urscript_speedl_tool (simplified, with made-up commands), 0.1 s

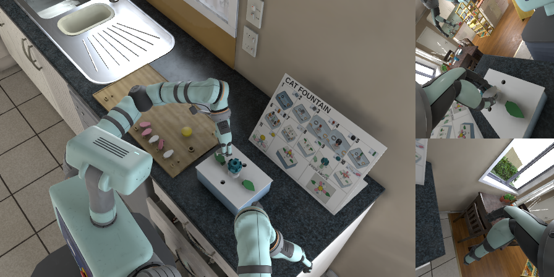R 193 985 350, 0 100 0, 97 0 -25, 81, tips 13 -10 103, 18 89 104, 3 90 105. L 51 1094 762, 3 100 1, -36 0 93, 18, tips 13 -24 104, 20 -54 105, 6 -55 105. Base. Camera 1269, 0 80 59, 100 0 0

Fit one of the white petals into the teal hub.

right: speedl(in_tool([0.000, 0.000, 0.000, 0.00, 0.00, 0.00]), a=5)
right: rq_move(0)
right: set_thumb([0.000, 0.000, 0.000])
right: set_index([0.000, 0.000, 0.000])
right: set_middle([0.000, 0.000, 0.000])
left: speedl(in_tool([-0.149, -0.106, -0.026, 0.00, -0.03, 0.44]), a=5)
left: rq_move(245)
left: set_thumb([0.000, 0.000, 0.000])
left: set_index([0.000, 0.000, 0.000])
left: set_middle([0.000, 0.000, 0.000])
set_base([0.000, 0.000, 0.00])
